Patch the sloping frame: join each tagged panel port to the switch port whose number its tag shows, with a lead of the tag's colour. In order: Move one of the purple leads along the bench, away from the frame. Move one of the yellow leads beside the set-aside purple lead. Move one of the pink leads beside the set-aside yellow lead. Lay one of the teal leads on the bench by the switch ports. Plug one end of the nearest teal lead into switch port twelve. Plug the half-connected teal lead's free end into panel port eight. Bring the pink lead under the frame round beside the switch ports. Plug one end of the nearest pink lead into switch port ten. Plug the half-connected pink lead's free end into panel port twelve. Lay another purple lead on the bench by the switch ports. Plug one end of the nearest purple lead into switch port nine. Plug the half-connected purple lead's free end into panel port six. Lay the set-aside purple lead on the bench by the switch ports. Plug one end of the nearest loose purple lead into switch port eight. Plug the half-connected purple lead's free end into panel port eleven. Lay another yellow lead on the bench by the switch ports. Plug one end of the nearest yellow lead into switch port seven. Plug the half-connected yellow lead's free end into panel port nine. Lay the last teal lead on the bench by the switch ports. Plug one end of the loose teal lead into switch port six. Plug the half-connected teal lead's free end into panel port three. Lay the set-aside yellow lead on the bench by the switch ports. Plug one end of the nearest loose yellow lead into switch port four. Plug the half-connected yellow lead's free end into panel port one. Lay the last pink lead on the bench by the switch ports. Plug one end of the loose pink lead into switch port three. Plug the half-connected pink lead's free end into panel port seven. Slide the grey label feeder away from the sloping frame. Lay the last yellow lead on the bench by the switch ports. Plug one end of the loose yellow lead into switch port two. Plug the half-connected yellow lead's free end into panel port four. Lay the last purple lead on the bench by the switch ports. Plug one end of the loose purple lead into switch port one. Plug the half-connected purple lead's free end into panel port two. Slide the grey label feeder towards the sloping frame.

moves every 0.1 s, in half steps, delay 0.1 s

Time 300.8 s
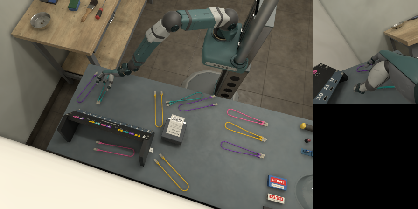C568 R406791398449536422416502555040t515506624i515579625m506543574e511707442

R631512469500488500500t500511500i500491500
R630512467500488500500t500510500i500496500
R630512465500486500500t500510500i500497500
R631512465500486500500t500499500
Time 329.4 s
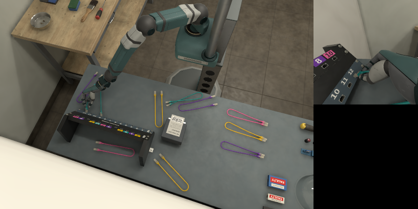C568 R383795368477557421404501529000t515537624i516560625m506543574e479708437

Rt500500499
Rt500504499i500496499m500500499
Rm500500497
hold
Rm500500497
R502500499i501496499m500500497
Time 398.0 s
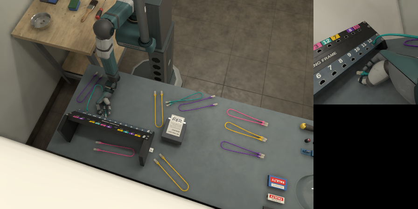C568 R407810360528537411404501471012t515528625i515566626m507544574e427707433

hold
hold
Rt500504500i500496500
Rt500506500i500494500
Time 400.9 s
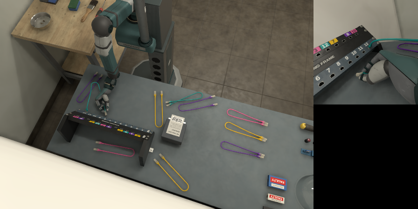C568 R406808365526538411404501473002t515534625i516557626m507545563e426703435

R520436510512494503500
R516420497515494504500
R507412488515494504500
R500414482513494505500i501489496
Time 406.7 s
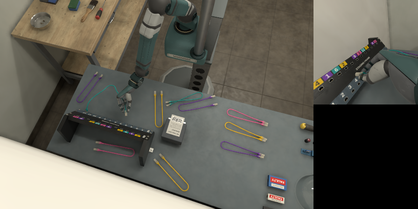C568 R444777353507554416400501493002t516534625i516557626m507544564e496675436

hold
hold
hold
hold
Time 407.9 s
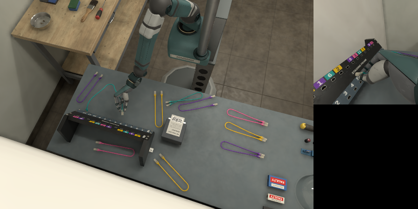C568 R438777355501554416400501500002t516534625i516557626m507544564e497676436

R413498532500514500500
R413500532500514500500
R419500529500514500500
R427500528500512500500
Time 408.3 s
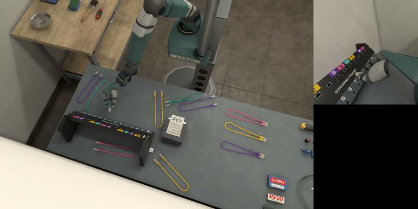C568 R422777360494554416400501508002t516534625i516557626m507544564e491679438

R442500523500510500500
R459498517500506500500
R478498510
R492500506500502500500
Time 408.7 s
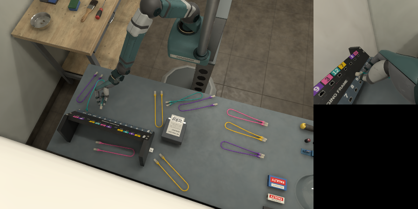C568 R409777364488554417401502515002t517534625i516557626m507544564e486681440

hold
hold
hold
hold
B496500500
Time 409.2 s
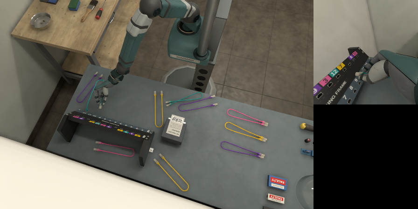C568 R409777364488554417401502516002t517534625i516557626m507544564e486682440

B485500500
B470500500
B456500500
B446500501
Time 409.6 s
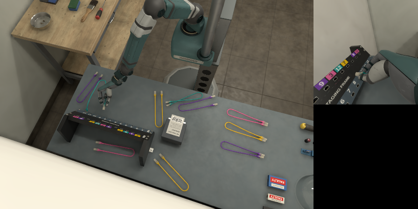C568 R416777362488554417401502516002t516534625i516557626m507544564e491682438

B440500501
B441500500
B447500500
B458500500
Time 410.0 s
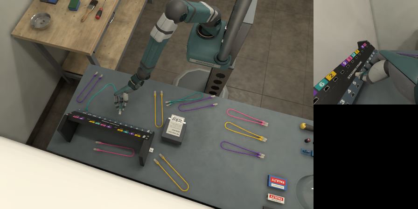C568 R440777354488554417401502516002t516534625i516557626m507544564e514682431

B472500500
B488500500
hold
hold
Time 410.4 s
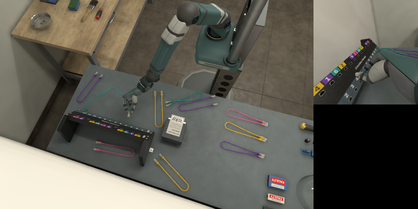C568 R450777351488554417401501516002t516534625i516557626m507544564e526682427

hold
hold
hold
hold
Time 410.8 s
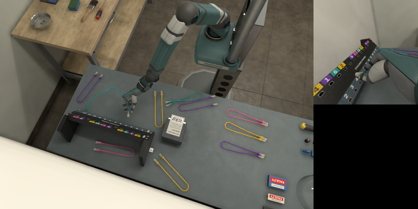C568 R449777352488554417401502516002t516534625i516557626m507544564e526682427

hold
hold
R485500505500502500500
R469500510500504500500
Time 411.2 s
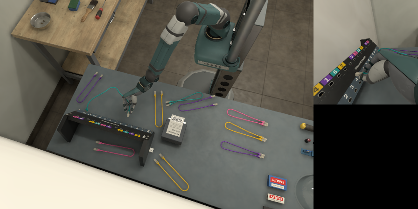C568 R449777352488554417401502516002t516534625i516557626m507544564e526682427

R450500517500508500500
R436498524500510500500
R425498529500510500500
R417500530500512500500
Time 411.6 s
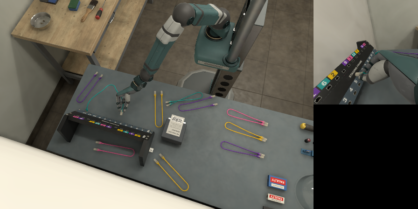C568 R438777355483554418402502521002t516534625i516557626m507544564e522684428

R415500531500512500500
R415500531500512500500t501510497i501488496
R421498530501510502500t501512496i501487495
R429498527501508502500t501513496i502485495m500501499
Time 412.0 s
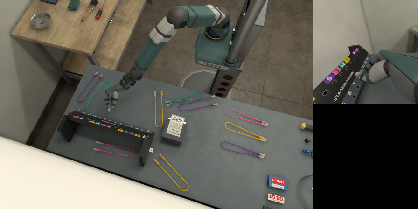C568 R422777360478554419404502528002t516534625i516557626m507544564e516690430

R443498525500508500500t502515495i503484494
R459500517t501510497i502489496
R478500510t501509498
hold
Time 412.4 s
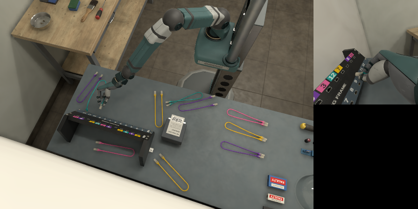C568 R409777364474554420405502533002t516534625i516557626m507545563e511695432

Ri501490497m500499501
Rt501511497
hold
R501498502500500500500
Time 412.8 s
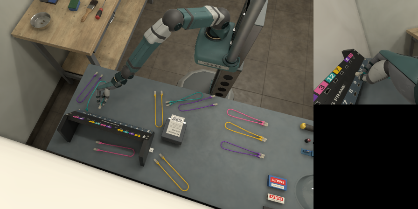C568 R409777364473554420406502533002t516534625i516557626m507545563e511696432

hold
R501496493502498499500
R503490479505496496500
R508482461509494491500
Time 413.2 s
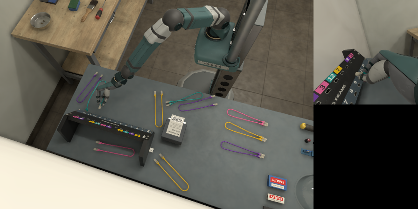C568 R409777363474555421405502532002t516534625i516557626m507544564e511696432

R512474446512490488500
R510478442512490488500
R503492445509492491500
R497506457505494496500i502488496
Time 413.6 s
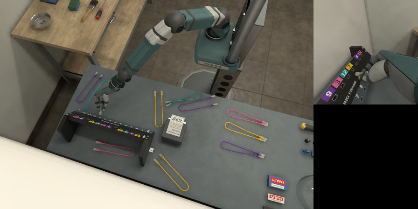C568 R412773353484563424404507526002t516534625i516557626m507544564e513696429

R494514468
R495512480500498500500t501509497i502489496
hold
hold
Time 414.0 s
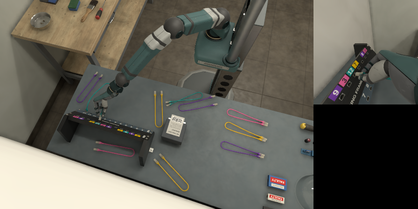C568 R411775347487564424403508524002t516534625i516556626m507544564e512702426

hold
hold
hold
R498500501507498497500
R496498500513494494500
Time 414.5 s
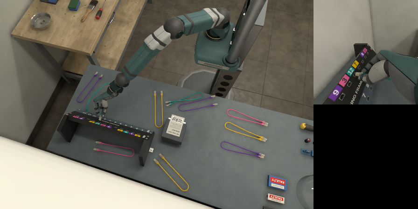C568 R411775347487564424403508524002t516533625i516556626m507545564e512702425

R495498498516492492500
R495498498516492492500
R496500495511494495500
R497504493
